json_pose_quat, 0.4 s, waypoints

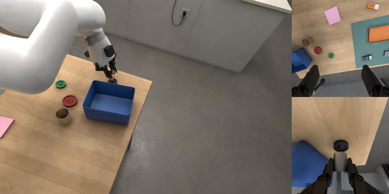R 672 -196 78, 0 -42 -91, 100 0 0, 31. L 390 47 299, 0 0 -100, 0 100 0, 89. Camera 214 -540 646, 58 19 -79, 48 -87 14
{"right": {"position": [0.672, -0.196, 0.078], "rotation": [0.151, 0.692, 0.689, -0.151], "gripper": 0.031}, "left": {"position": [0.390, 0.047, 0.299], "rotation": [0.000, -0.001, 1.000, 0.000], "gripper": 0.089}}

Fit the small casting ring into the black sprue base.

{"right": {"position": [0.673, -0.196, 0.068], "rotation": [0.151, 0.692, 0.690, -0.150], "gripper": 0.001}}
